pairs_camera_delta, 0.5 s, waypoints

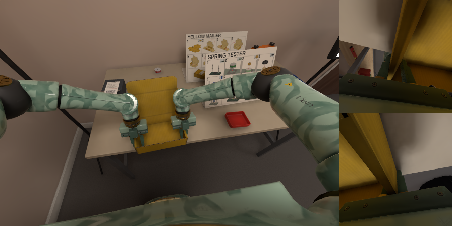R 72 118 622, 9 86 51, 98 -17 12, 9. L -144 146 576, 7 86 51, 98 -15 12, 27. Base. Head -9 53. Camera 585, 0 -61 -80

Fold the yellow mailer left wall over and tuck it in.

R: position x=+0 y=+7 z=+1 rotation rx=-3.6 ry=+1.1 rz=-1.0 grip=-9 | L: position x=-6 y=+12 z=+4 rotation rx=-3.1 ry=+0.4 rz=-0.4 grip=-10 | base forward=+0 left=+0 turn_left=+0.0
